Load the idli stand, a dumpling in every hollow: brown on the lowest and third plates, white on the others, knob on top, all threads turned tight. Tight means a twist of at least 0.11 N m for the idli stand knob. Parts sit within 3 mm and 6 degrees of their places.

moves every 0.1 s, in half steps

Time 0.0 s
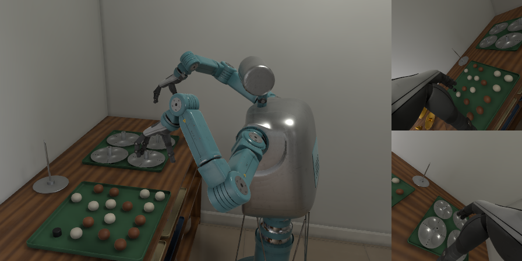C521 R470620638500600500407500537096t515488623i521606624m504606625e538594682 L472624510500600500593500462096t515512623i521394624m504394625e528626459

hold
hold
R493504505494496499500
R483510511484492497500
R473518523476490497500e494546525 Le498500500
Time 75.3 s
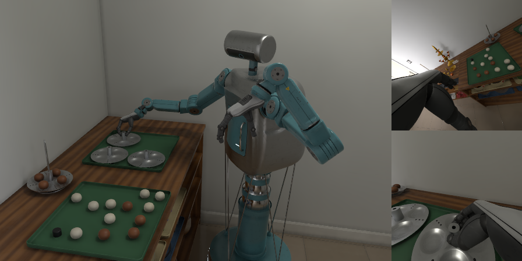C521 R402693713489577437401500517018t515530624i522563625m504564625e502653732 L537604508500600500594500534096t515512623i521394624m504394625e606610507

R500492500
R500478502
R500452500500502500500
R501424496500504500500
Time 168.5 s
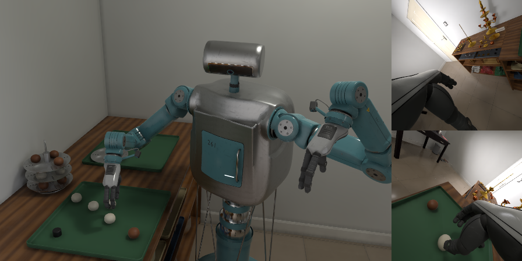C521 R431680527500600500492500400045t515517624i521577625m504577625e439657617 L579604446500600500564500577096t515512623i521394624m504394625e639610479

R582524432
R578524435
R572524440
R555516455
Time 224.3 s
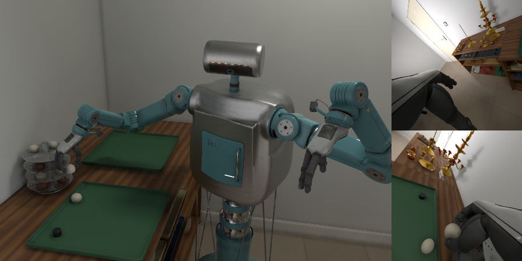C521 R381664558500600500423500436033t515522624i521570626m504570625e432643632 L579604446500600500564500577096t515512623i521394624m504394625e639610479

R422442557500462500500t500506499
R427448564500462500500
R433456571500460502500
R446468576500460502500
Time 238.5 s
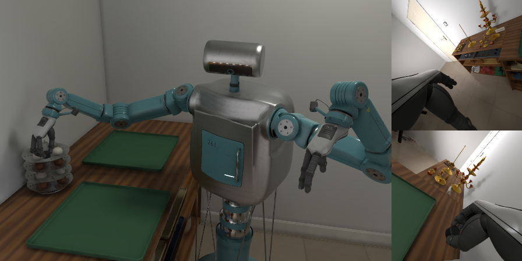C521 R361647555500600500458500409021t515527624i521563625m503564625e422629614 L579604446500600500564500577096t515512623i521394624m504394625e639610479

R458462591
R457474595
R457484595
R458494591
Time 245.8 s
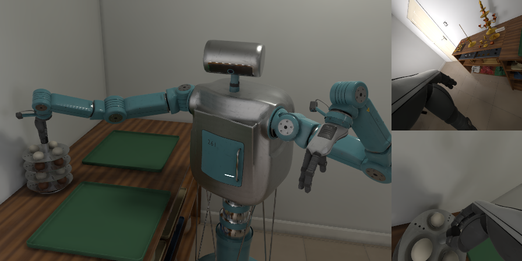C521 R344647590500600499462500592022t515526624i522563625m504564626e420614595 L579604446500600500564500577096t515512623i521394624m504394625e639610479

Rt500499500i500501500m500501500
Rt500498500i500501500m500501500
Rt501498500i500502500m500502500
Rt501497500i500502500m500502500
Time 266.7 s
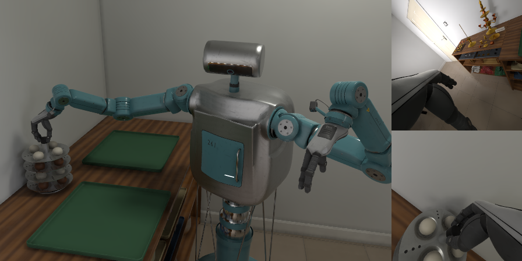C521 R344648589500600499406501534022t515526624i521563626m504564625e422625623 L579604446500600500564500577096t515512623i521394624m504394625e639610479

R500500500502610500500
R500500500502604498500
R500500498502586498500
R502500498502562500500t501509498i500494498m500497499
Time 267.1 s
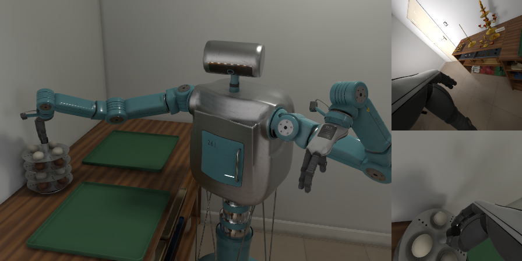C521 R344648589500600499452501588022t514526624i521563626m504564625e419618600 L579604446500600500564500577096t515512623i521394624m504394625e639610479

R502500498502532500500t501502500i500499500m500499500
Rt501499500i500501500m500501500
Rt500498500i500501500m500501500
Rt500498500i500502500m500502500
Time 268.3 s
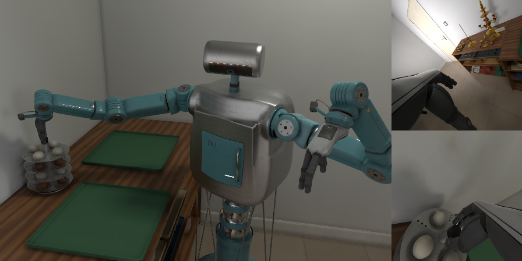C521 R344648589500600500447500585034t515523624i521572625m504571626e419619602 L579604446500600500564500577096t515512623i521394624m504394625e639610479

R502500500500400500500
R502498500500392500500
R502498500498390500500
R502498500498390500500
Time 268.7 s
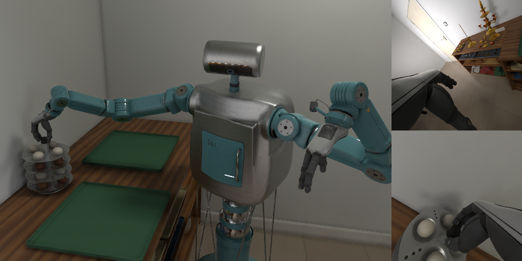C521 R345648589500600500404500527033t515523624i521571625m504571625e422626625 L579604446500600500564500577096t515512623i521394624m504394625e639610479

R500498500498390500500e516480575
R500498500498390500500
R500498502498392500500
R500498502498394500500
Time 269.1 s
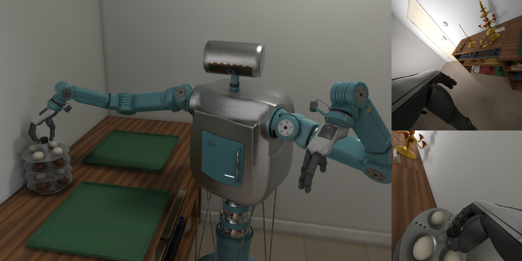C521 R345648589501600501413501450033t515523624i521571625m504571625e424622635 L579604446500600500564500577096t515512623i521394624m504394625e639610479

R497498503498398502500
R498500502498412502500
R500500500500430502500t500502500i500498500m500497500
R502500498500458500500t500505500i500495500m500495500
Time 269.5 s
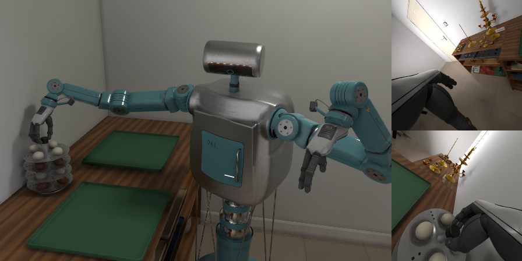C521 R345648589500600499455499411033t515523624i521571625m504571625e420616623 L579604446500600500564500577096t515512623i521394624m504394625e639610479

R500500500502486500500t500505500m500495500
R498500502502520500500t501500500i500495500m500495500
R498502502502548500500t500499500i500495500m500495500
R500502500500574500500i500499500m500495500
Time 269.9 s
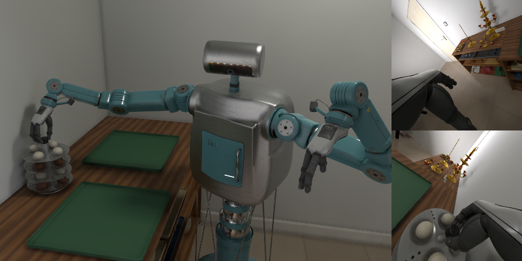C521 R345648589500600500451500413026t515524625i521565626m504565626e421618626 L579604446500600500564500577096t515512623i521394624m504394625e639610479

R500500498500592500500t500505499i500498499m500499499
R500500498500602500500t501511498i500496498m500498498
R500500500500606500500t501515497i500492498m500496498
R498500500498608500500m500495498
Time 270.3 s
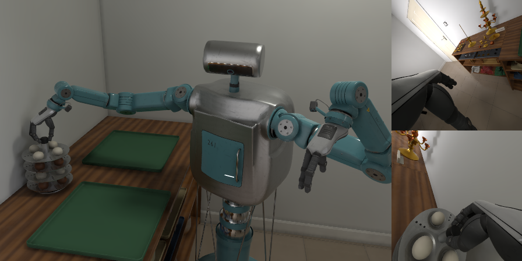C521 R345648589500600501410501456023t515526624i521564625m504565625e424622635 L579604446500600500564500577096t515512623i521394624m504394625e639610479

R498500500498610502500i499492498m500494498
R498500500500610502500
R498500500500610500500
R498500500500610500500
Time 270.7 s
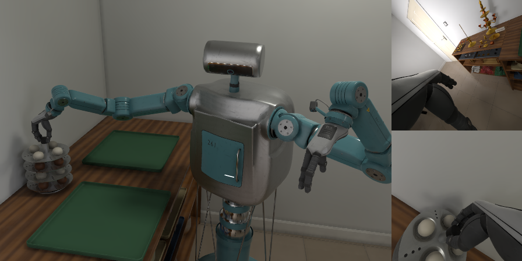C521 R344648589500600499409500541022t515527624i521564625m504564625e421625622 L579604446500600500564500577096t515512623i521394624m504394625e639610479

R498500500500610500500
R498500500500598498500
R500500498502578498500
R500500498502550500500t501506499i500497499m500498499
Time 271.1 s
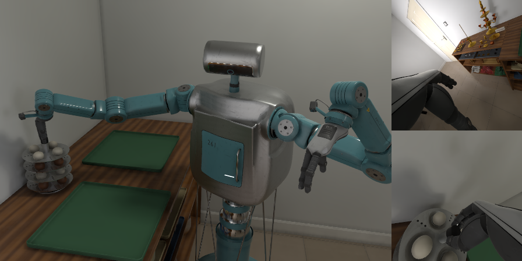C521 R344648589500600499456501590022t514527624i521564625m504564625e419616599 L579604446500600500564500577096t515512623i521394624m504394625e639610479

Rt501500500i500501500m500499500
R500500498500488500500t501499500m500501500
R500500498500458498500t501498500i500501500m500501500
R500500498500430498500t500497500i500501500m500502500
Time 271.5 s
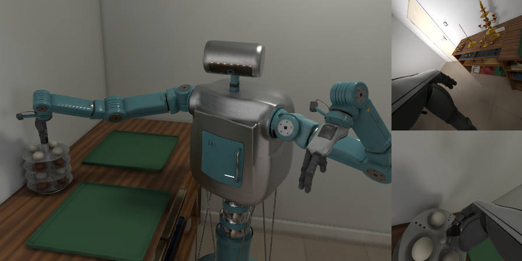C521 R344648589500600500453500588026t515525625i521566625m504566626e419618600 L579604446500600500564500577096t515512623i521394624m504394625e639610479

R500500498498408500500t500496500i500503500m500503500e506548614
R502500498498394500500i500504500m500504499
R504500501498390500500
R502498498498390500500
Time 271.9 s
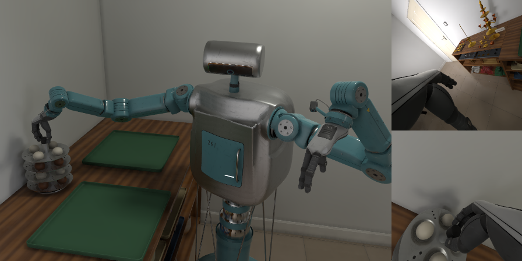C521 R345648589500600500407500536033t514522625i521570625m504570625e422625623 L579604446500600500564500577096t515512623i521394624m504394625e639610479

R502498498498390500500t501500500i500501500
R500498500498390500500t501501500
R500498502498392500500
R500498502498394500500
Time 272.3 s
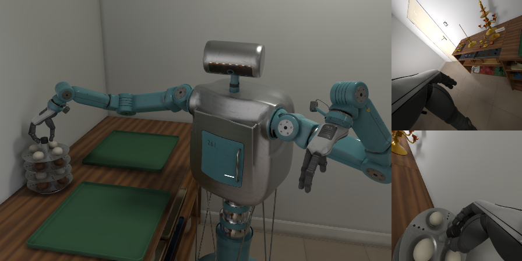C521 R345648589501600501409501459033t515522625i521570625m504571625e424623635 L579604446500600500564500577096t515512623i521394624m504394625e639610479

R498498502498396500500
R498500502498404502500
R500500500498420502500
R502500498500442502500t500506500i500495500m501496500
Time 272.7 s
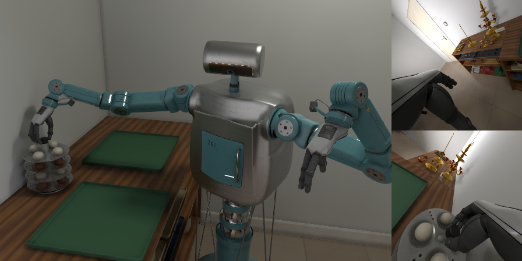C521 R345648589500600499455499411033t515523625i521570625m504571625e420617625 L579604446500600500564500577096t515512623i521394624m504394625e639610479

R502500498502472500500
R500500502502504500500i500495500m500496500
R498502502502534500500t500500499i500495500m500496500
R498502502502560500500i500497500m500496500
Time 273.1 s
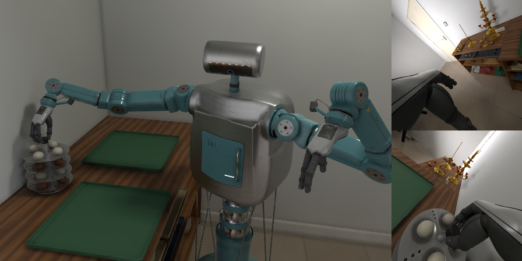C521 R345648589500600500456500410025t515525625i521566626m504566625e420617624 L579604446500600500564500577096t515512623i521394624m504394625e639610479

R500500500500584500500i500500499m500496501
R500500500498598500500t500501500i500498499m500501500
R500500498498604500500t501507499i500495499m500499499
R498502500500608500500t501511498i499492498m500497498
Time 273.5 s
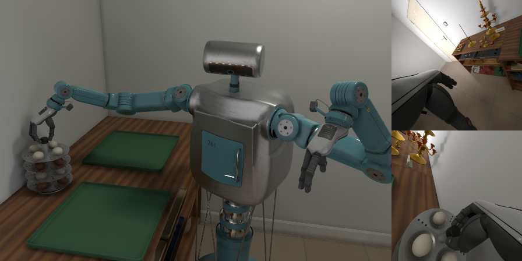C521 R345648589500600500415500447025t515525624i522565625m504566626e424622635 L579604446500600500564500577096t515512623i521394624m504394625e639610479

R498500500500610500500t501513497i499490498m500495498
R498500500500610500500
R498500502500610500500
R498500502500610500500
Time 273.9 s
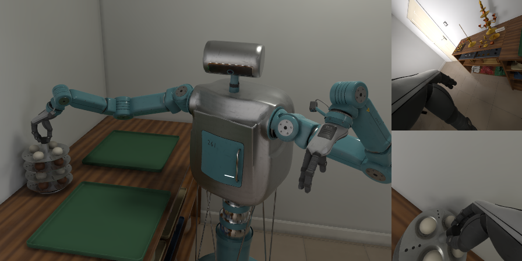C521 R345648589501600500403501522022t515527624i521564626m504565625e422625624 L579604446500600500564500577096t515512623i521394624m504394625e639610479

R498500500500610500500
R500500500502604500500
R500500500502588500500
R500500500502566500500t501508498i500494498m500497499
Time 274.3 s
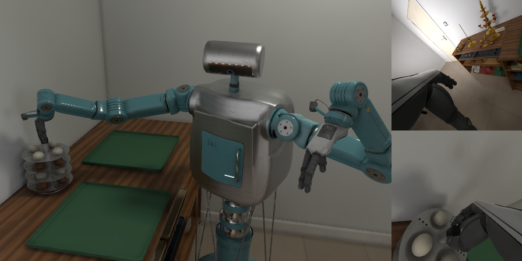C521 R344648589500600499445500584022t515527624i521563626m504565625e419618601 L579604446500600500564500577096t515512623i521394624m504394625e639610479

R502500498500534500500t500502500i500498500m500499500
R502500498500510500500t500499500i500501500m500501500
Rt500498500i500501500m500501500
Rt500498500i500501500m500502500
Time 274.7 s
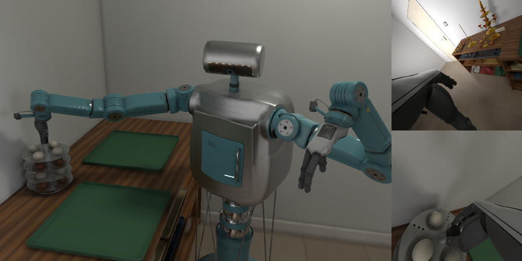C521 R344648589500600500465500594026t515525624i522566626m504567625e419613595 L579604446500600500564500577096t515512623i521394624m504394625e639610479

Rt500497500i500502500m500502500
Ri499503500m500503500
Rt500499500i499503499
hold
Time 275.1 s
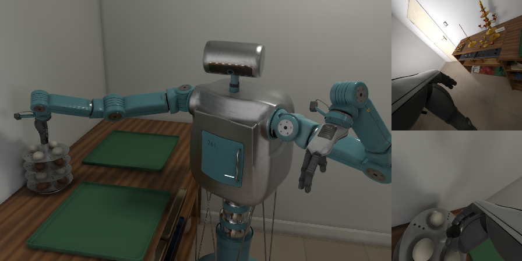C521 R344648589500600500465500594031t514523624i521569626m504570625e419613595 L579604446500600500564500577096t515512623i521394624m504394625e639610479

R498500500500484500500i500503500
R498500500500460500500m500501500e497540561
R500500502500430500500t501500500
R502502500500408500500
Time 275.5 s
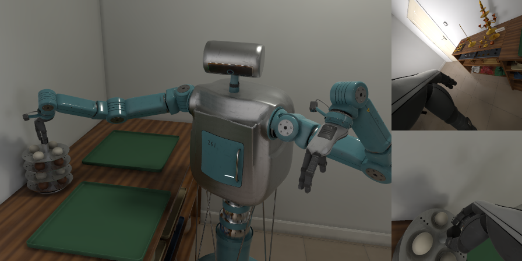C521 R344648589500600500434500575033t515523624i521571626m504571626e419620606 L579604446500600500564500577096t515512623i521394624m504394625e639610479

R502500500498394500500
R502498498498390500500
R502498500500390500500
R502498500500390500500
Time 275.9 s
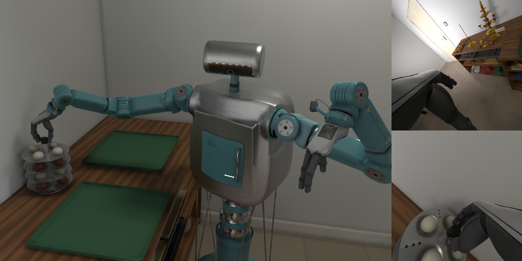C521 R345648589500600501401500517033t515523624i521571626m504571626e423625628 L579604446500600500564500577096t515512623i521394624m504394625e639610479

R500496500498402500500e515478561
R500496500496418499500i500498500m500499500
R498498500498446502500t500504501i500493500m500494500
Rt500504501
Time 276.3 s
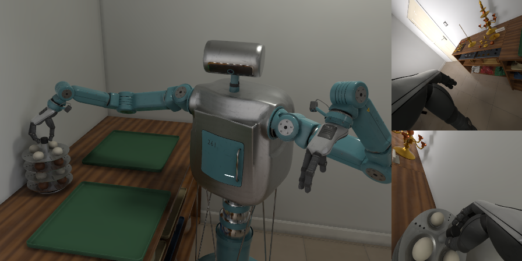C521 R345648589499600500409500458028t515524625i521567626m504568626e425621636 L579604446500600500564500577096t515512623i521394624m504394625e639610479

R498500502498512500500t500505500i500493500m500494500
R500500500498542498500t500501500i500493500m500494500
R500502500500570498500t500500499i500498499m500494499
R498502500500592500500t500506499i500495499m501498499
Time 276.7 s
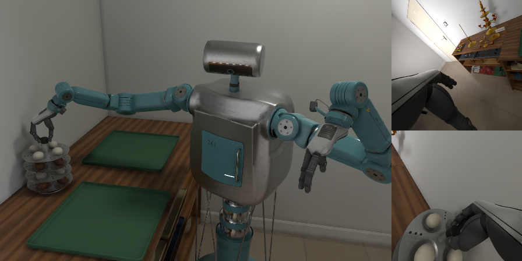C521 R345648589500600500400500492024t515525625i521564626m503564626e424622634 L579604446500600500564500577096t515512623i521394624m504394625e639610479

R498502500500606500500t501512497i499493497m501498498
R500502500502610500500t501517496i499490497m501497498
R500502500502612500500t502516496m500496498
R498500500500612500500m500495498
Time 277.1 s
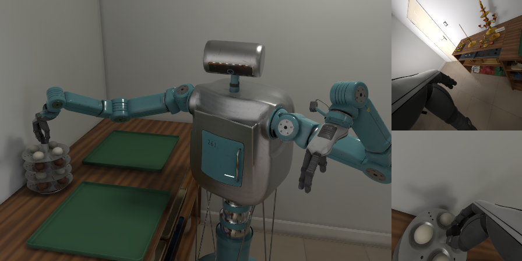C521 R344648589500600499417500556022t515527624i521563626m504564625e420624617 L579604446500600500564500577096t515512623i521394624m504394625e639610479

R500500500500600500500
R500500498502580498500
R500500498502554498500t501508499i500495499m500498500
Rt500499500i500499500m500499500
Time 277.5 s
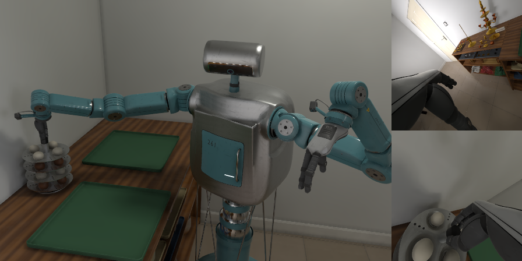C521 R344648589500600499464501593023t514527625i522564626m504565626e419613596 L579604446500600500564500577096t515512623i521394624m504394625e639610479

R500500498502492500500i500501500m500501500
R500502498500462500500t500498500i500501500
R500502498500434500500t500498500i500502500m500502500
R502500498500410500500t500497500i500502500m500503500e505550616
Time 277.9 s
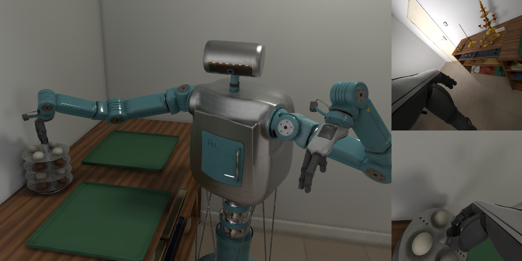C521 R344648589500600500436500577027t514524625i522566626m504567626e419620604 L579604446500600500564500577096t515512623i521394624m504394625e639610479

R502500498500396500500t501496499i500506499m500505499
R502498498498390500500t501498499
R502498500498390500500t501500500i500503500m500502500
R502498500498390500500
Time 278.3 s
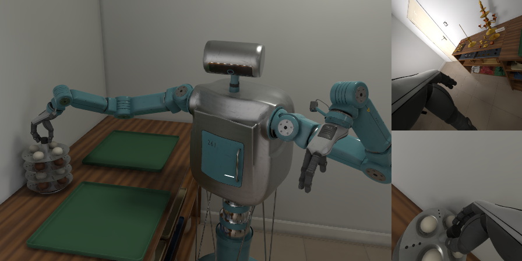C521 R345648589500600501400500509034t515522624i522571626m504571625e422624628 L579604446500600500564500577096t515512623i521394624m504394625e639610479

R500498500498400500500
R498496500496416501500
R498498502498444502500t500506500i500493499m500495500
R498498502
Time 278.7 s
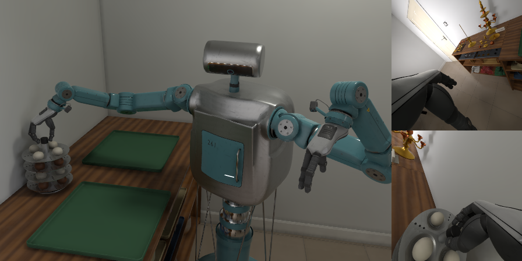C521 R345648589500600500409500458028t515525625i522568626m504569625e425622636 L579604446500600500564500577096t515512623i521394624m504394625e639610479

R500500500500508500500i500493500m500495500
R498500500498538500500t500500499i500498500m500495500
R498500500500568498500i499501500m500495500
R498502500500592498500t500504499i499497499m500499499
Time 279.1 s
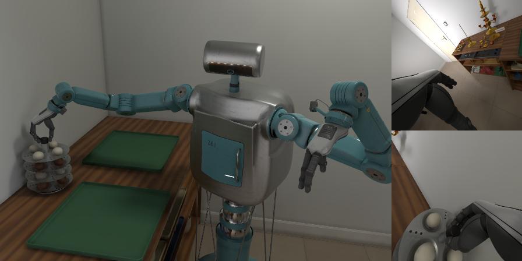C521 R345648589501600500400501490025t515525624i521566626m504564626e424623634 L579604446500600500564500577096t515512623i521394624m504394625e639610479

R498500500500604500500t501510499i499493499m501499499
R498500500500608500500t501515497i500490497m501498498
R498500500502610500500t501515496i500490497m500496498
R498502500502612500500
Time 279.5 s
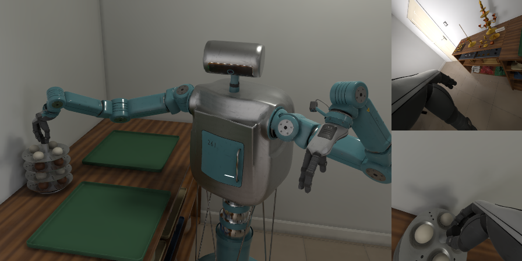C521 R344648589500600499422501563022t514527624i522564625m504565625e420624617 L579604446500600500564500577096t515512623i521394624m504394625e639610479

R500500500502600500500
R500500500502582500500t503514497
R502500500502556500500t502508499i499495499m500497500
R502498498502526500500t500501500i500499500m500499500
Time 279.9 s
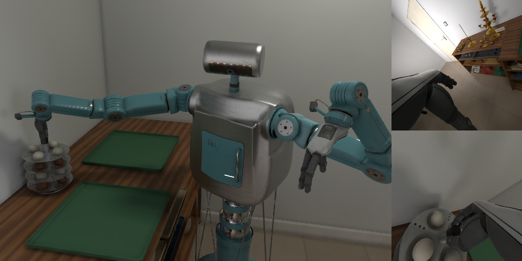C521 R344648589499600500464500593023t515527624i522565626m503566625e419615596 L579604446500600500564500577096t515512623i521394624m504394625e639610479

Rt500499500i500501500m500501500
R500500500500500498500t499498499m500501499
Rt500498499i500501499m500502499
Rt500497500i500502500m500503500
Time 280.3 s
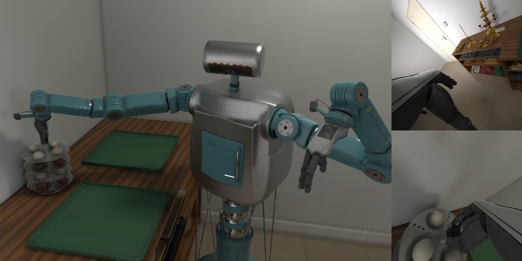C521 R344648589500600500465500594028t514524624i522567625m503568625e420612594 L579604446500600500564500577096t515512623i521394624m504394625e639610479

Rt500497500i500503499
R500500498500498500500t500498500i500502500
R500502498500478500500i500503500
R500502500500450500500t501500500i499502500m501501500e497554577
R501500504500422500500
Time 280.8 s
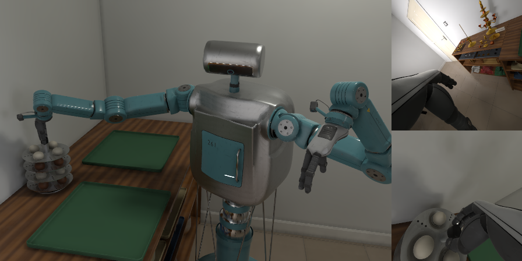C521 R344648589500600500450500586032t514522624i522570625m503570625e419618601 L579604446500600500564500577096t515512623i521394624m504394625e639610479

R502500502498404500500
R502498500498394500500m500501500
R502498498500392500500
R502498498500390500500
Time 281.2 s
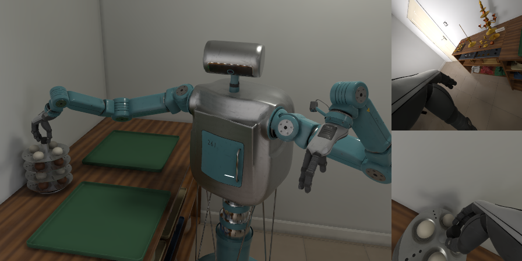C521 R345648589500600500408500540033t515522624i521570625m504571625e422625624 L579604446500600500564500577096t515512623i521394624m504394625e639610479

R502498500498390500500
R500498502498390500500
R500498502498392500500
R500498502496394499500
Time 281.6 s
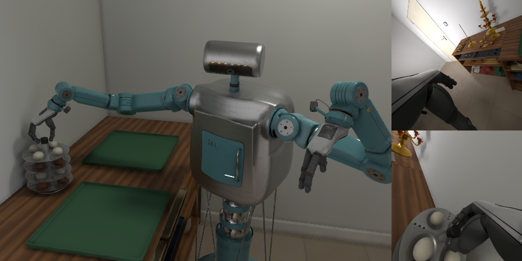C521 R345648589501600501411501454033t515522624i521570625m504571625e424622635 L579604446500600500564500577096t515512623i521394624m504394625e639610479

R497498503498398500500
R498500502498410502500
R500500498500424502500m500499500
R502500498500452502500t500504500i500496500m500495500
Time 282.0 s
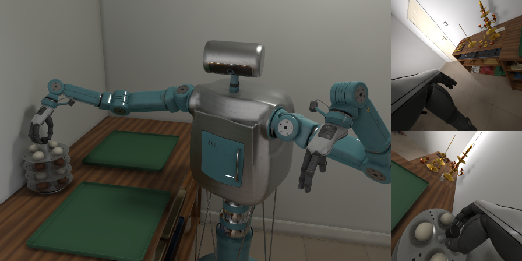C521 R345648589500600499451499413033t515522624i521570625m504571625e420617624 L579604446500600500564500577096t515512623i521394624m504394625e639610479

R502500498502482500500
R500502502502516500500m500495500
R498502502502544500500t500498500i500496500m500495500
R500502502500570500500m500495500
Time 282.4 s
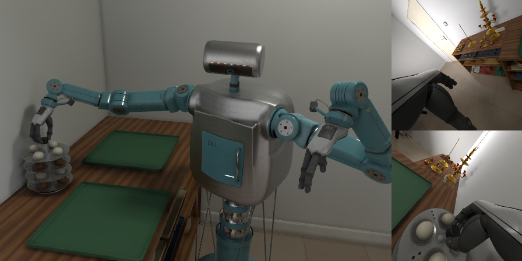C521 R345648589500600500451500413026t515525624i521566625m504565625e421618626 L579604446500600500564500577096t515512623i521394624m504394625e639610479

R500502498500588500500i500501500m500495500
R500502498500596500500t501503500i500499500m500500499e519506553
R500504500500598500500t501508499i500497499m500498498
R500504500498600500500t501512498i500494498m500497498
